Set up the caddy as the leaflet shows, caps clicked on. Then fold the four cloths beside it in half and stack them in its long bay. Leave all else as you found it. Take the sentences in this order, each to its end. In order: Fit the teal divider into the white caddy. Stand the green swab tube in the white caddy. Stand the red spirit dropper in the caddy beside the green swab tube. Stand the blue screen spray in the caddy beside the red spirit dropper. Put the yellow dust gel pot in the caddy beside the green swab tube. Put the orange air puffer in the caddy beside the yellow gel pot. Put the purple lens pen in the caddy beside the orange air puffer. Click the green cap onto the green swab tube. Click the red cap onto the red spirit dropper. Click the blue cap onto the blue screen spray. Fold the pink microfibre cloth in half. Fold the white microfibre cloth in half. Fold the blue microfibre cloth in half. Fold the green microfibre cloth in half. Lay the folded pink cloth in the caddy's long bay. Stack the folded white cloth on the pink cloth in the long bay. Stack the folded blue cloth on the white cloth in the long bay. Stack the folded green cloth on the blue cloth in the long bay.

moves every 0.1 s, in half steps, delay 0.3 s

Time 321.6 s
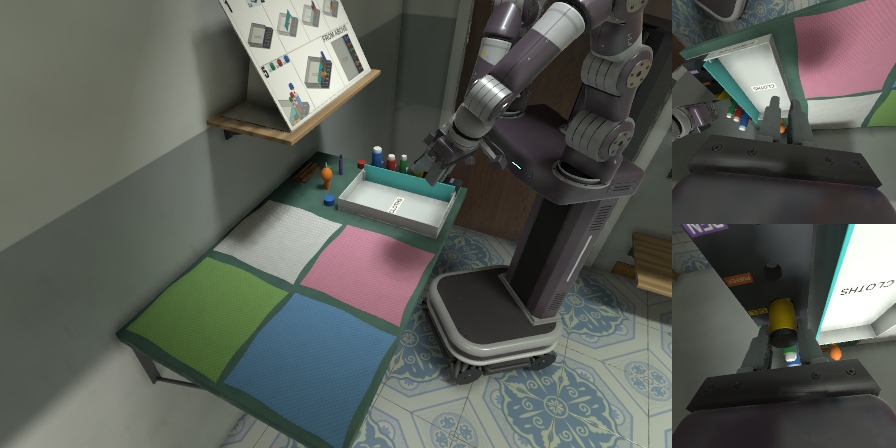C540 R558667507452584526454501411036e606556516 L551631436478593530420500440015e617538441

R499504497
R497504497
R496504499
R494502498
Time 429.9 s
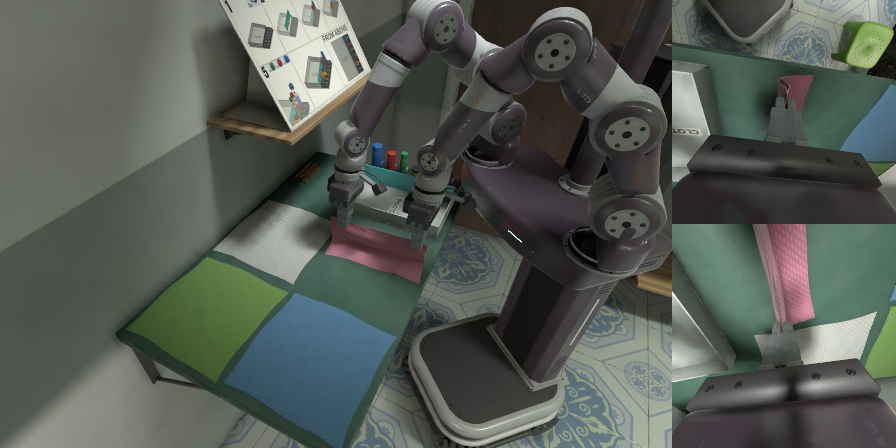C540 R501668443493600495453492412002e545554458 L543666419493600494452491413002e581550406

R513520524 L516520520498500499500
R514518522497500501500 L516520520497500501500
R514516520497500501500 L517518519496500501500
R512516519498500499500 L515516518
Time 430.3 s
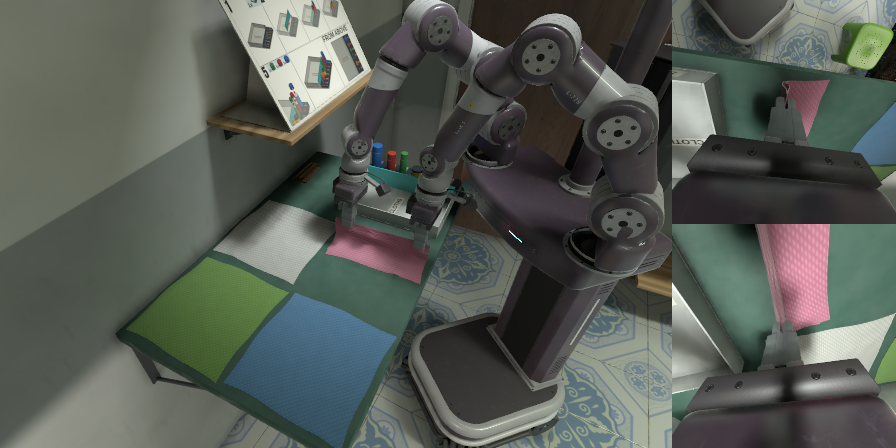C540 R504673448493599493453490412002e543556461 L545671424492599491452489413002e580554412

R512516519498500499500 L513514517498500499500
R511514517498500499500 L514514515
R510510514498500499500 L512512513498500499500
R507506511 L510508508
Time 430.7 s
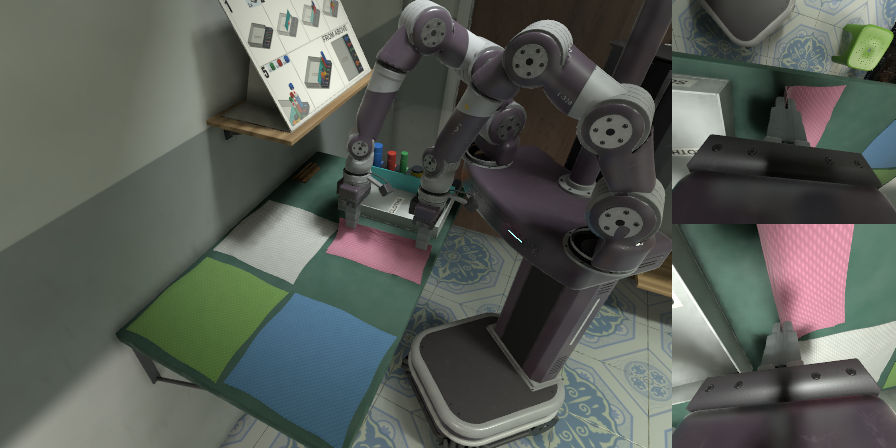C540 R507677453493599490453488413002e542557464 L548675429492599489452487413002e579557416

R504504506 L508504503
hold
hold
hold
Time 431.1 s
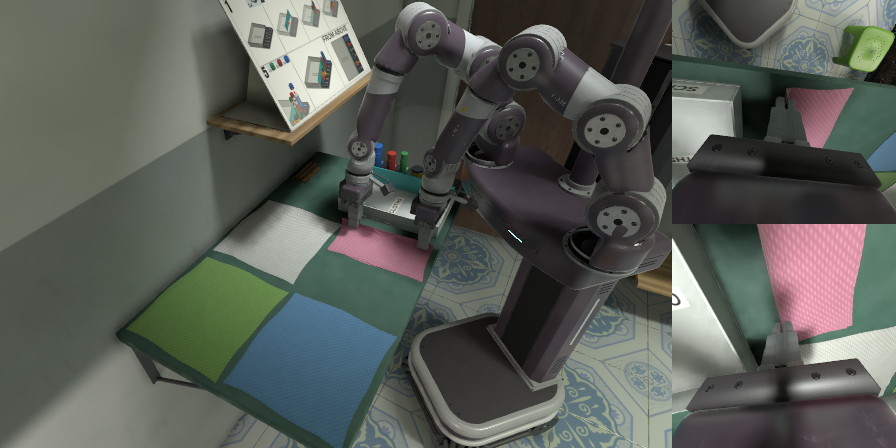C540 R509680456494599489453487413002e541559466 L550678432492599488453486413002e579559420

R501498498499500502528 L503498497499500497528
hold
L503498499500500500500
hold
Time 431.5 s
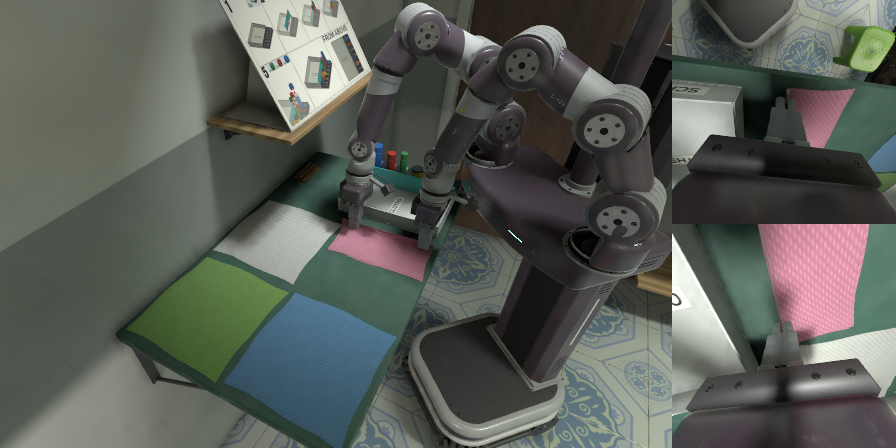C540 R509680456494599489453487413008e541559467 L550678432493599488452486413005e579560420

R504492501 L502494501
R505486504501500498500 L505488504501498498500
R505476504504500499500 L505478504503498497500
R501468503508500503500 L503470503505500498500
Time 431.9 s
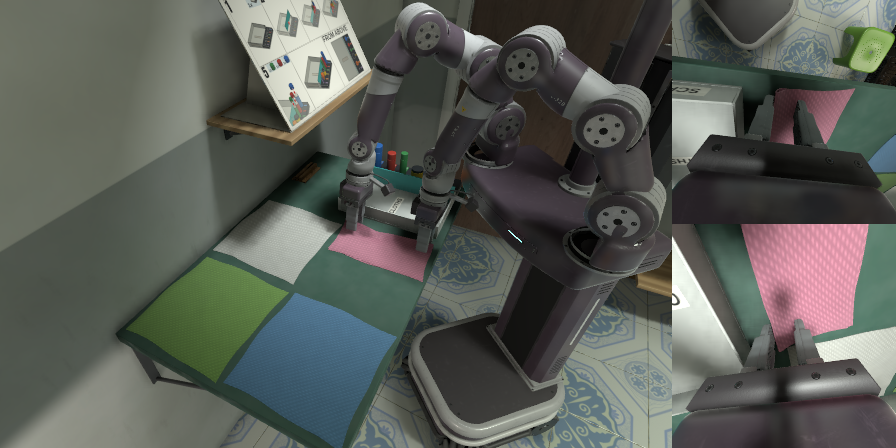C540 R509680456493599489453487413030e541559467 L550678432493599488452486413030e579559420

R496462501509502505500 L497464501507500498500
R490456499513502506500 L492458497508500501500
R482456496514502507500 L486456493510500501500
R473462493516500510500 L481460489509500503500
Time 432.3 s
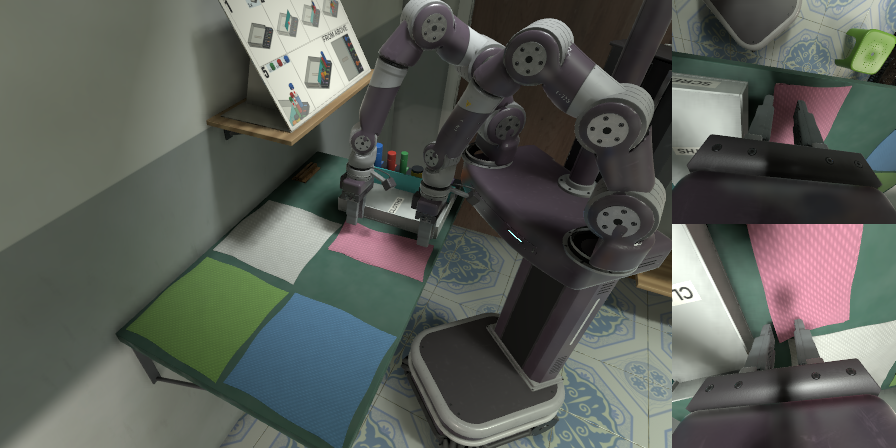C540 R508674457492599493453490413030e545554466 L550672433495599491453490413030e581555417

R463470489514500513500 L473466486509500503500
R458474487516502516500 L468470483511500506500
R458476487514502513500 L468474483509500505500
R462476489512500513500 L472476484509500505500
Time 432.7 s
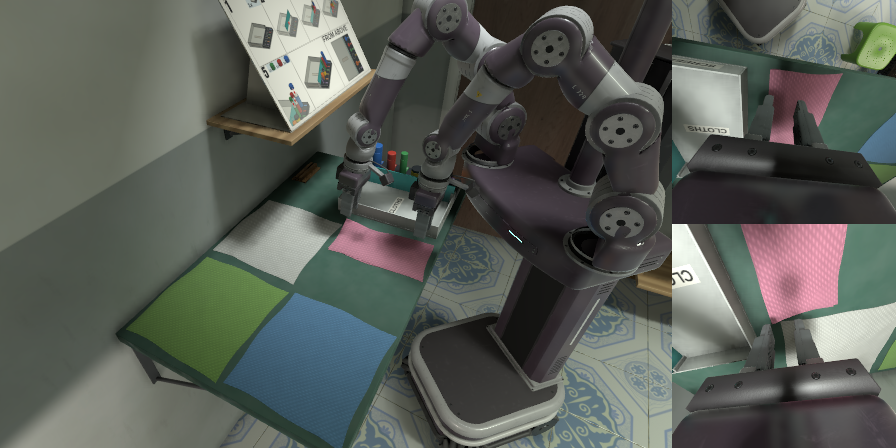C540 R502666456484599503453496412030e549551463 L546664431493600498453495412030e584550411

R468480493511500512500 L475478487507500505500
R475484493509500510500 L481482489505500504500
R485490495506500506500 L488488492
R495494496
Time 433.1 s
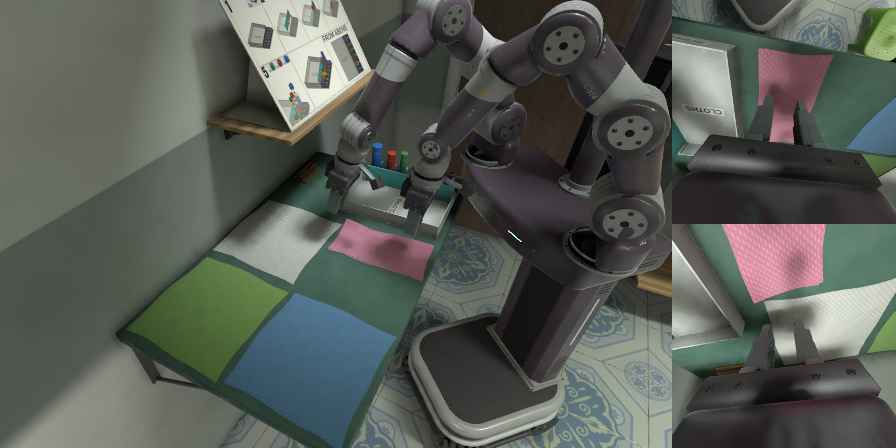C540 R494662454476596512453499412030e549551460 L540660428490599505453499412030e584548406

hold
R502498501
hold
B498504502
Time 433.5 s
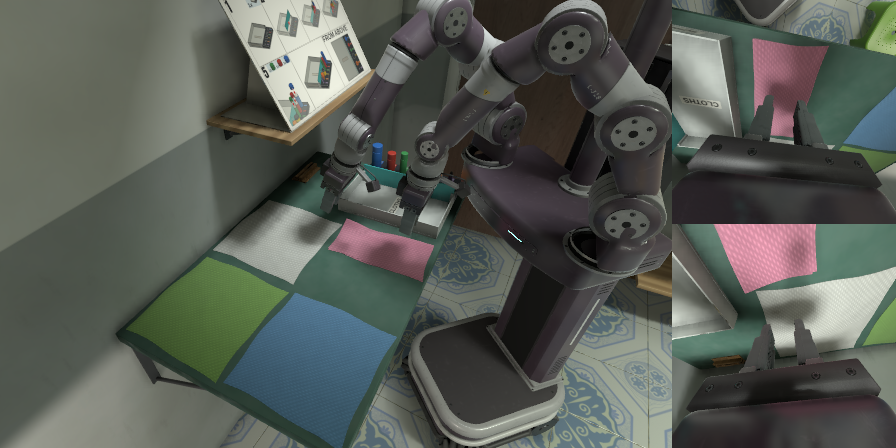C540 R491660453473595515453501412030e549552459 L537658427488599506453500412030e584547404

B492514507
L505498498502500501500 B484527512
B480534515
B482530514
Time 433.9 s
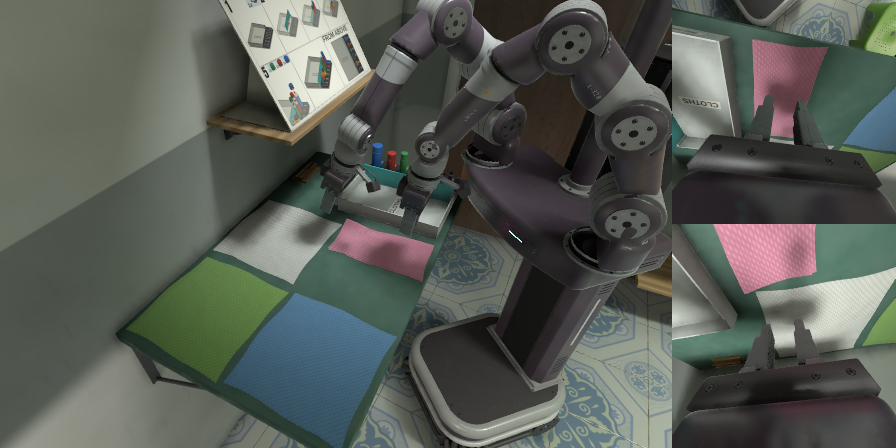C540 R492661452473595515453500412030e550552458 L538658426489599506453500412030e584547404

B490518508
hold
hold
hold
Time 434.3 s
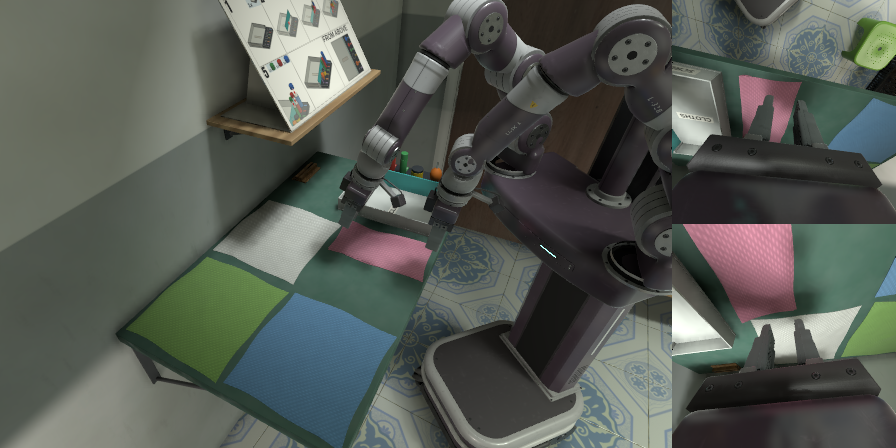C540 R504659434471595515457501410030e560552444 L552657410487599507457501410030e597547391

hold
hold
hold
hold
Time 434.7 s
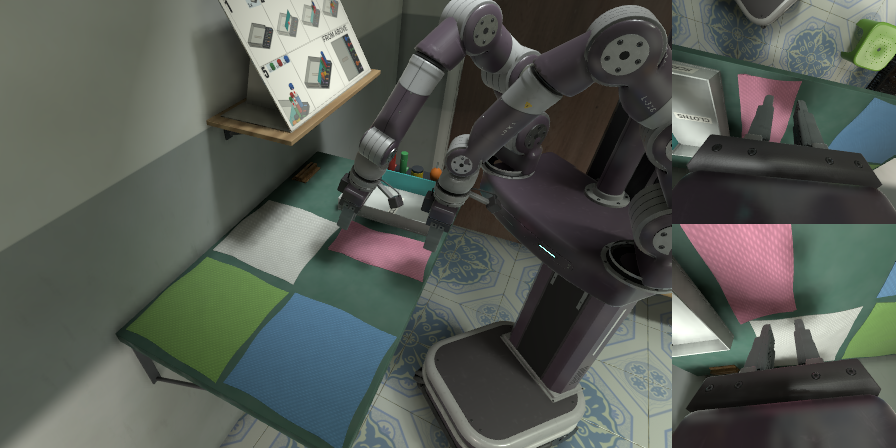C540 R502661436472595514457500410030e560552444 L549658412488599506457500410030e597547391

hold
hold
R500498500500500500520 L500498500500500500520
R492500504501500503500 L490500503501500503500
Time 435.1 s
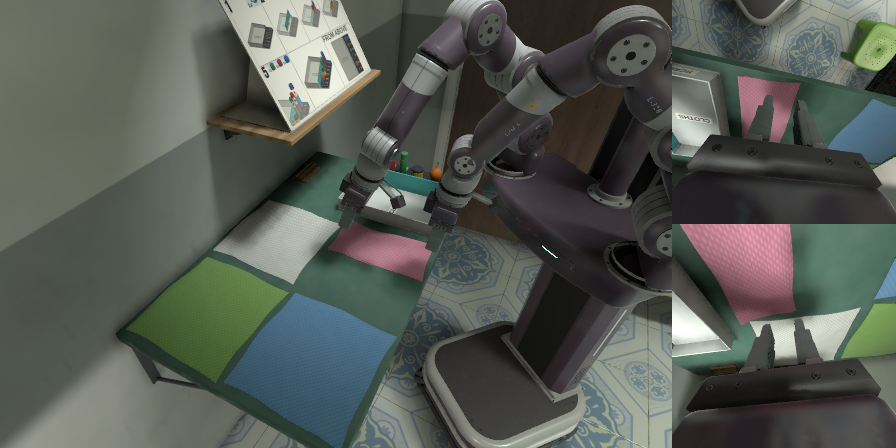C540 R502660436472595514457500410030e560552444 L550658412488599506457500410030e597547391

R478504507504500506500 L477504507502500505500
R466508513505502510500 L463508510502502505500
R456510517504502512500 L453508513504502508500
R447510518506502513500 L444508516505502510500
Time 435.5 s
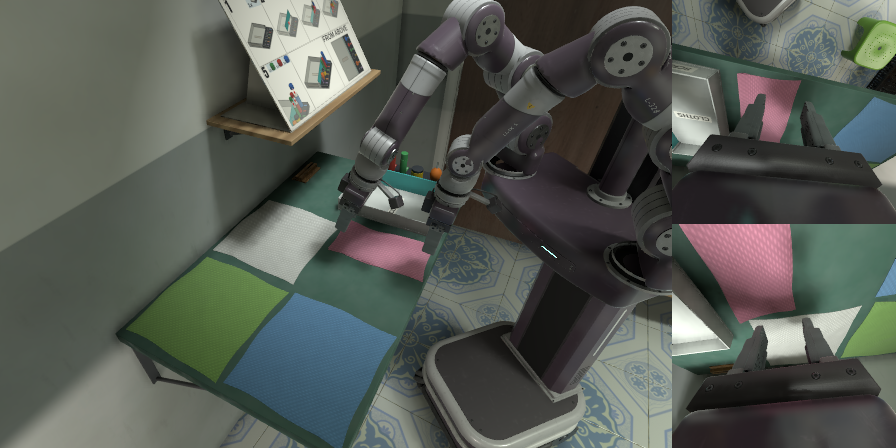C540 R501661437471595515457501410050e559552444 L548658413487599507457500410050e597547391

R442512520508502513500 L438510519505502510500
R440512521509502516500 L437510518505502510500
R439512523509502516500 L435510518507502511500
R441512524507504515500 L435510518506502513500
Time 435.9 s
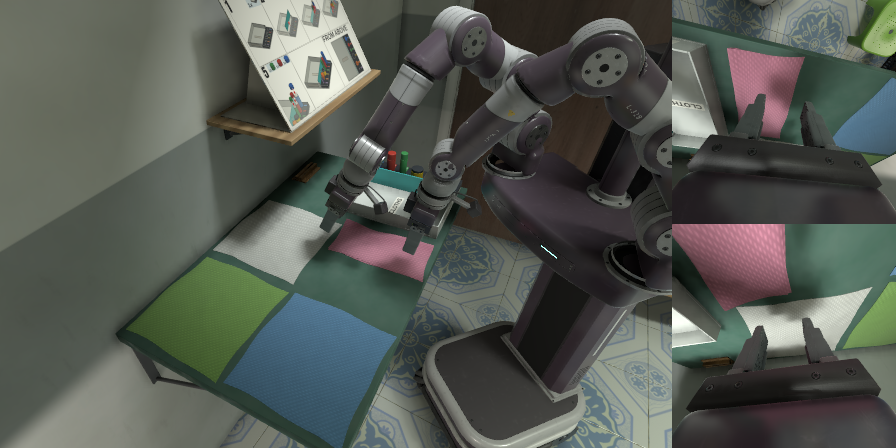C540 R489664441463591520455501411050e553558444 L535661416481598510455500411050e589553393

R442512522507504517500 L437510518506502513500
R442510522509502518500 L436510520506502513500
R442510522507500515500 L436510520505502510500
R442510522505500510500 L438512521505502510500
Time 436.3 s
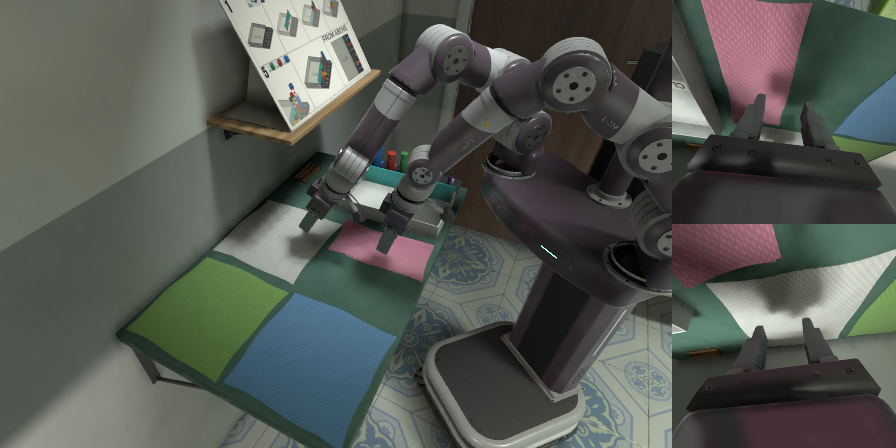C540 R477667445455586525453501412050e548564444 L522663419475596513454500411050e584558394

R441510524504500508500 L439514523505500510500
R443510525504500506500 L441516524505500510500
R443510525502500505500 L440516526505500510500
R443508525502500505500 L440516526505500510500
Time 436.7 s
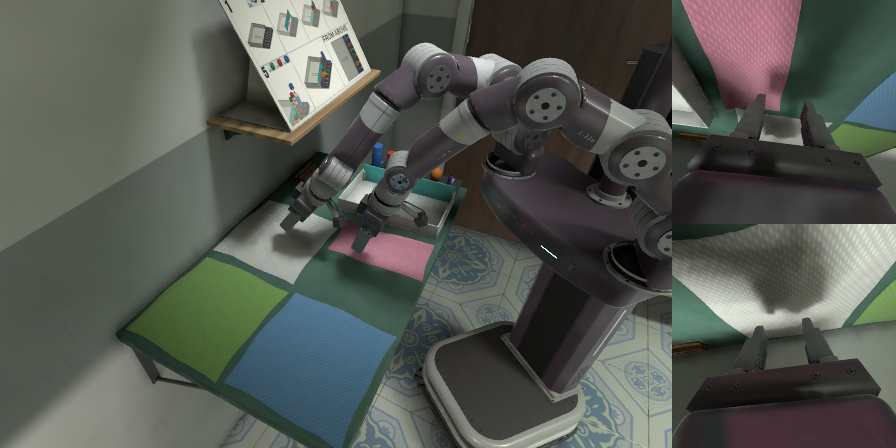C540 R464670450449581529453501412050e543573445 L508666424469593517452500412050e577566396

R440510526502500505500 L440518528506500508500
R440512526502500507500 L439520530506500508500
R440512526 L440522528506500508500
R450510523 L449520525504500508500
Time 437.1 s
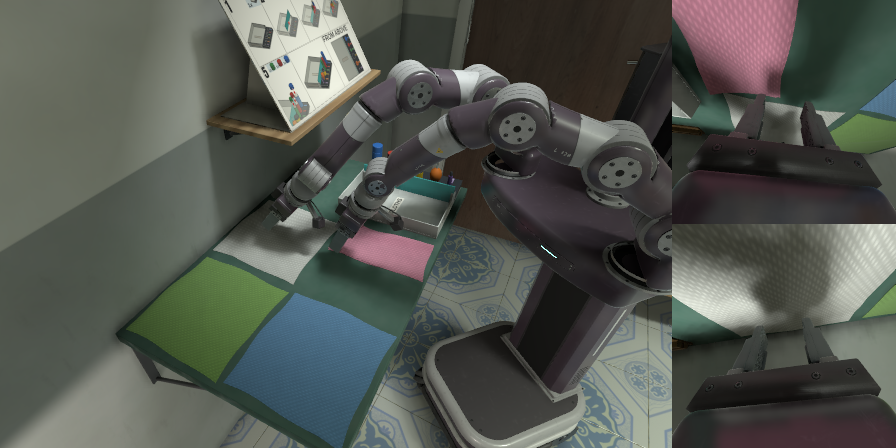C540 R450674456446579531452502412050e534584448 L493671430463591520453500412050e569579399

R462508519501500503500 L461516520
R472506514 L473512518
R479504512 L478510514
R489502507
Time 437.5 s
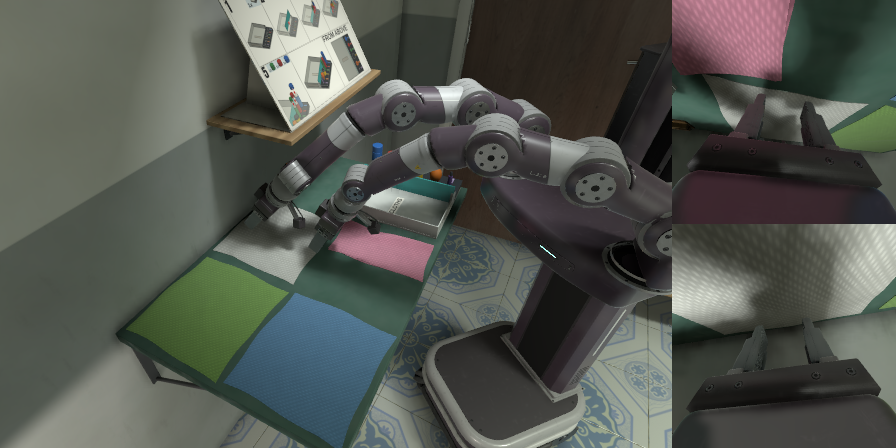C540 R439677461445577531452501412050e529594451 L482675435459589522452500412050e564593401

L497500501
R503496499
hold
hold
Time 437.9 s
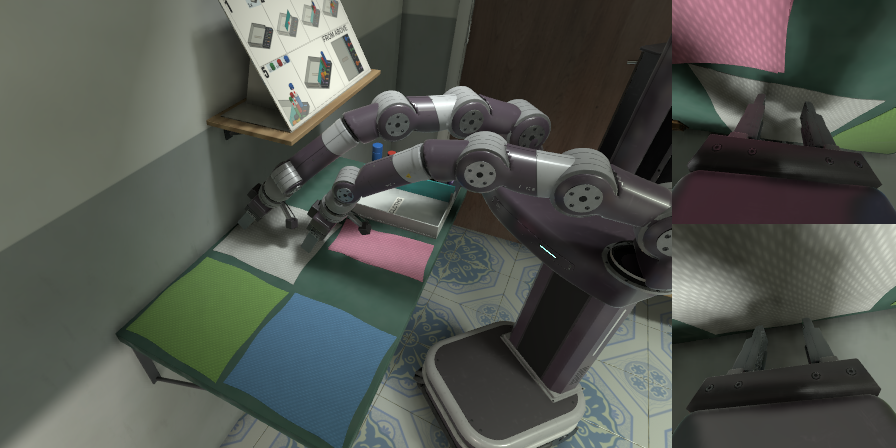C540 R436678463444577531452501412050e528599452 L478677437459589522453500412050e563599402

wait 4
R503498497 L502500494
R502502494 L499504491
R502506494 L498506489
R501508496 L499508491
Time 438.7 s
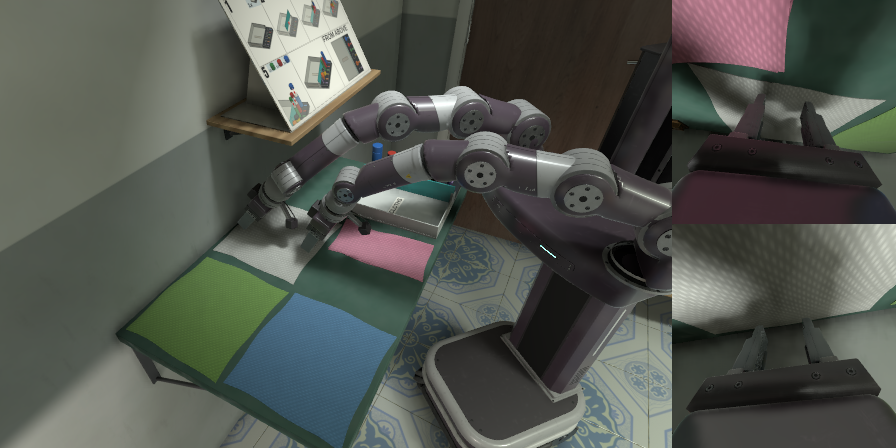C540 R436678463444577531452501412050e528599452 L478677437459588522453500412050e563599402

R503506497 L500510494
R503504499 L503510497
R503502499 L503508499
R503502499 L504510499
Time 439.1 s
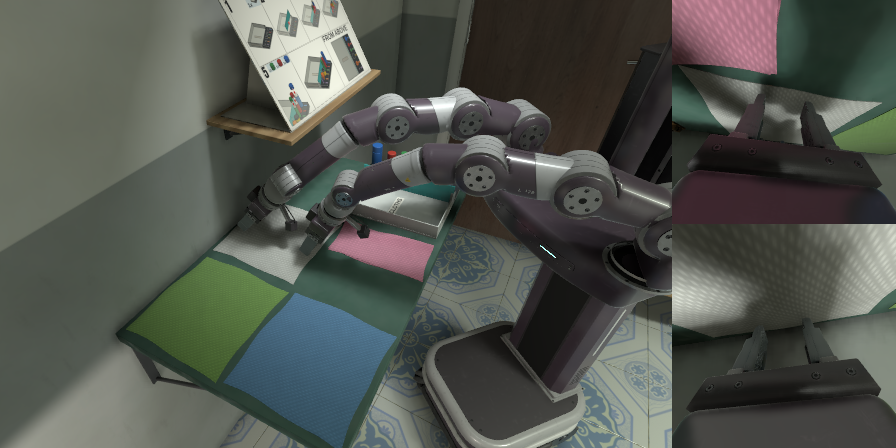C540 R435680462444577531452501412050e528601451 L478679435459588522453500412050e562601401

R503502499
R502504501 L504508499
R502504501 L504506499
R502506501
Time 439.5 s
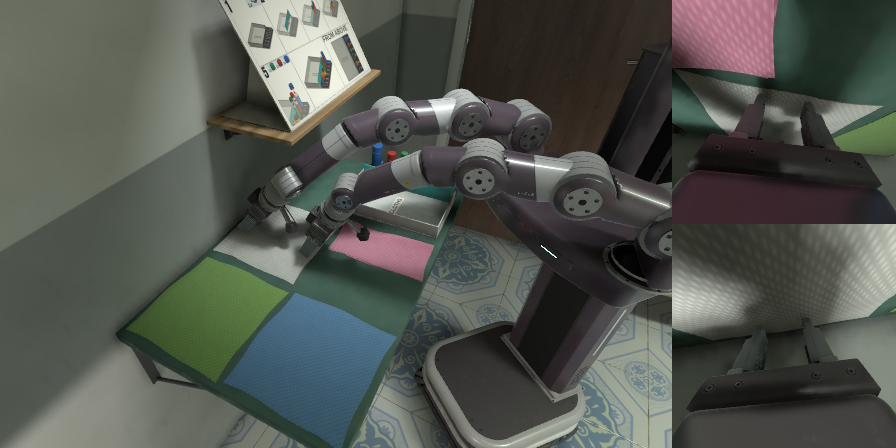C540 R435681462444577531452501412050e528602451 L477680435458588522453500412050e562602401

hold
hold
hold
R502504501500500500500
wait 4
R502504501500500500492 L503506499501500498492
hold
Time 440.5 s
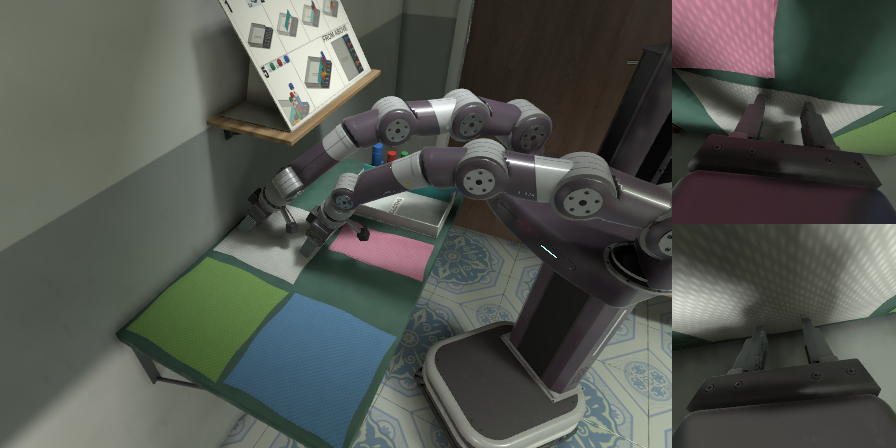C540 R435681462444577531452500412050e528602452 L477680435458588522453500412050e562602401

R502504501500500500492 L504506499500500500500
L504506499500500500492
R503504499500500500492
L503506499500500500492
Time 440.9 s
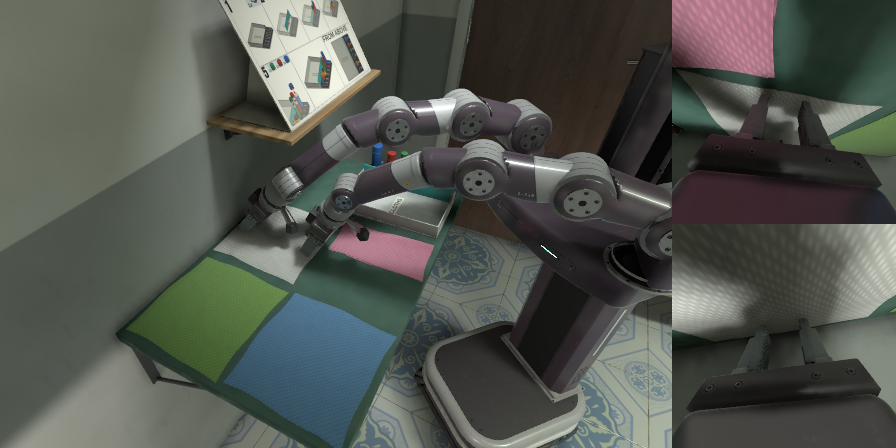C540 R435681462443576531452500412035e528602452 L477680435458588522453500412043e562602401

R503506499500498500492
L504506499501500498492
R502504501501500498492
L503506499498500499492
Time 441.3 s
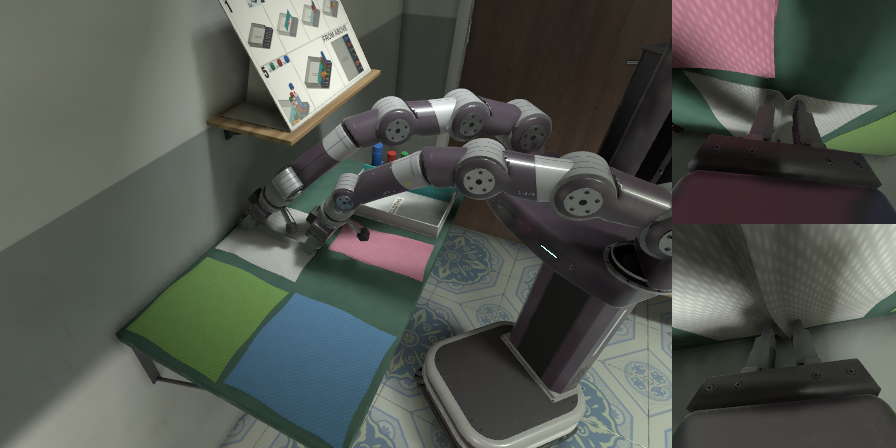C540 R435681462443576531452500412020e528602452 L477680435458588523453500412028e562602401

R503506499500500500495
L504506499500500500495
R503504499498500499497
L505506498501500498497
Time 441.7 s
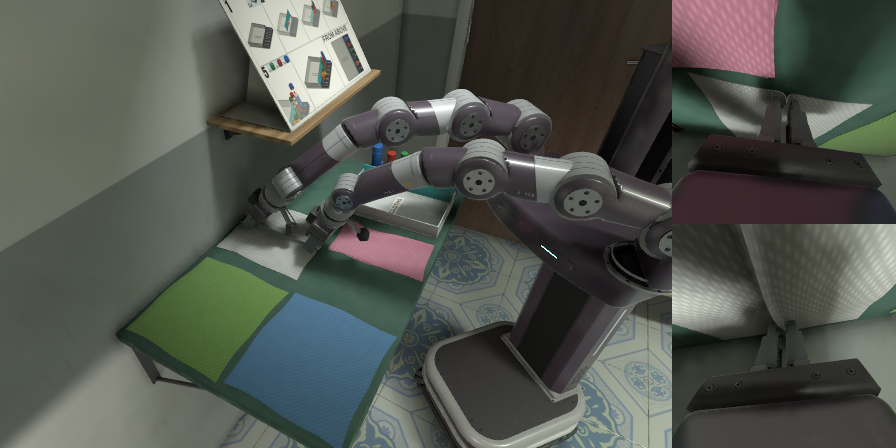C540 R435681462443576531452500412007e528602452 L477680435458588522453500412013e562602401

hold
R503506499 L503506497499500497497
R503504499500500500497
hold
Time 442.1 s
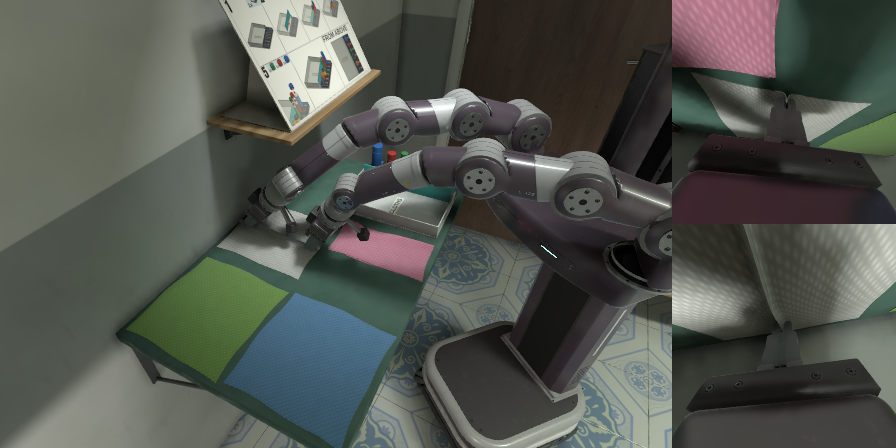C540 R435681462443576531452500412002e528602452 L477680435458588523453500412002e562602401

hold
hold
R503506499
hold
hold
R503504499
hold
L505508498
hold
R503506499 L503506497
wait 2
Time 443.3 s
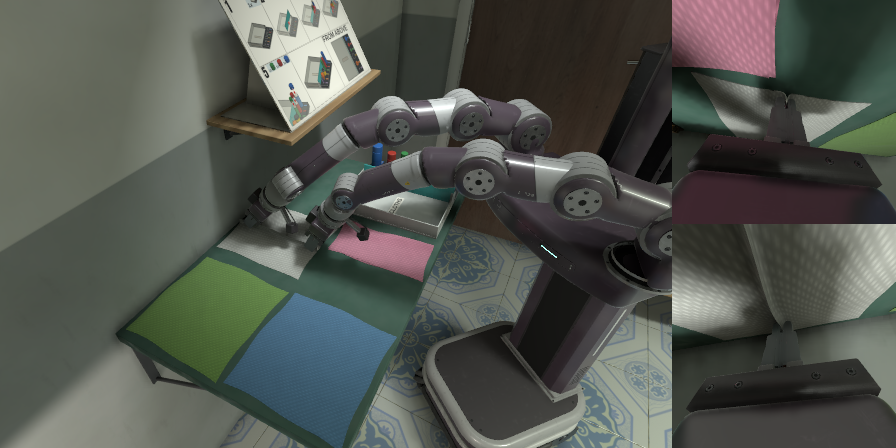C540 R435681462443576531452500412002e528602452 L477680435458588522453500412002e562602401

R501498490501500498500 L501498490
R498490480 L498490482503502499500
R493480470501498498500 L493478472505502498500
R493468464 L493468466505500498500
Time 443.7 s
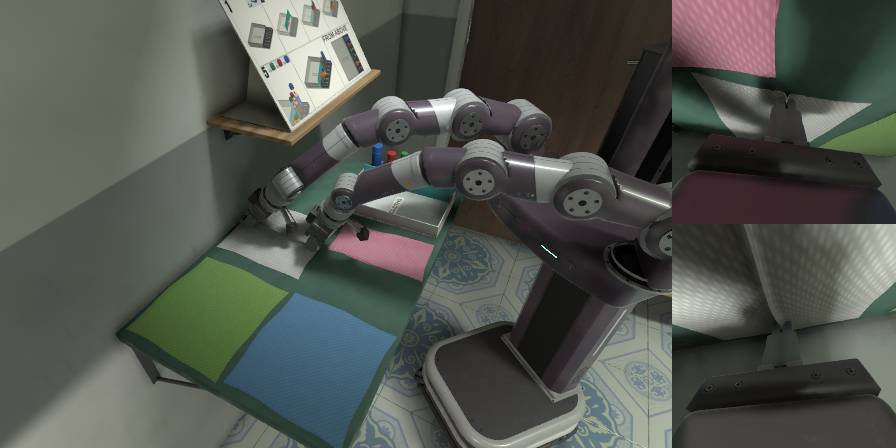C540 R435681462443576531452500412002e528602452 L477680435459588522453500412002e562602401

R496464456 L494466462505500498500
R497466454 L496466456506500496500
R501472454 L501470456506500496500
R508476458 L511478457506500496500
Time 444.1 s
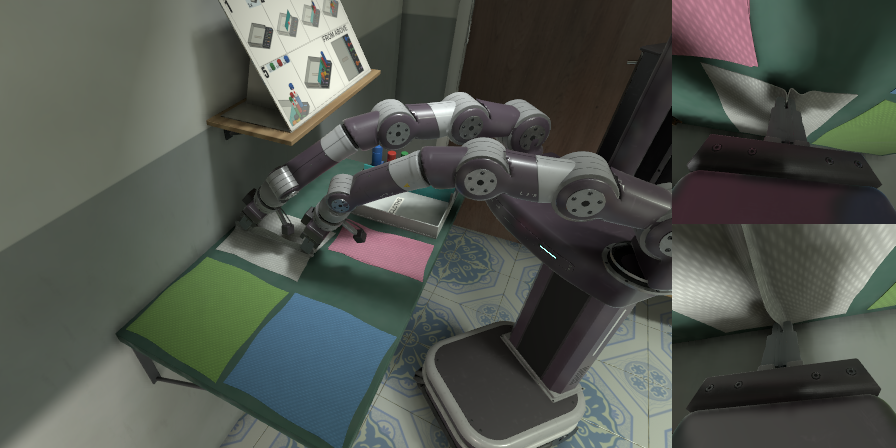C540 R433676455444577531453501412002e528602449 L475676429460588525452504412002e561599397

R521476457501500498500 L523480457
R537480456 L537480456
R547482457 L545482454
R548484459 L548484459499500497500
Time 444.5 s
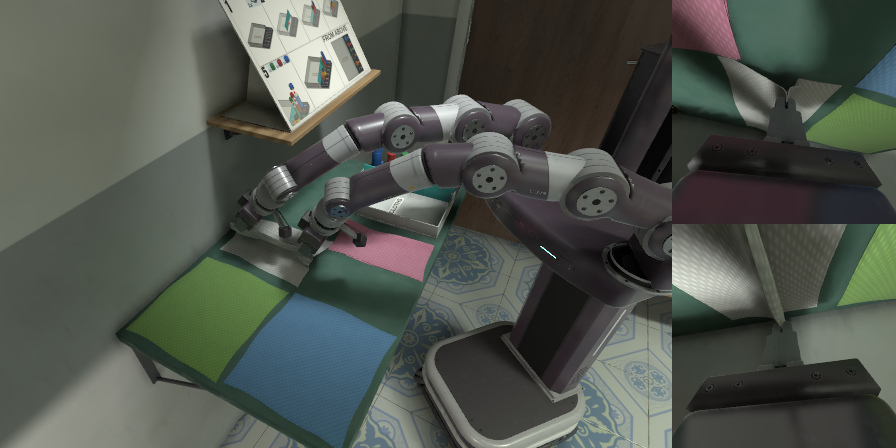C540 R434671445444577531453501412002e529600443 L477670419463588529453509412002e561590390

R547482461499500497500 L545482461
R543480462497500497500 L543480462498502495500
R540474463498500495500 L540474463498502495500
R538470464498502495500 L536470464498500495500
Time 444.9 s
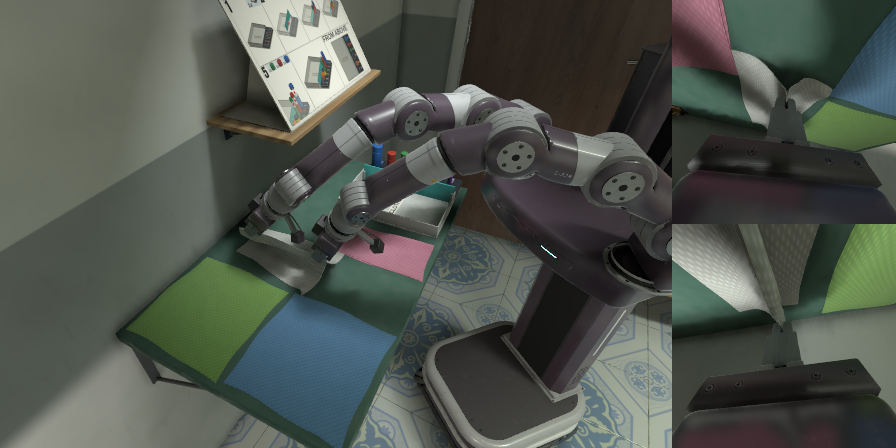C540 R443668437445577531453502412002e533592439 L485667411463588529453509412002e565581386

R537464466498502493500 L533464465496500494500
R535462466496500492500 L533462465496502492500
R533462465496500494500 L534462463496502492500
R534464463498500495500 L534466463496500492500
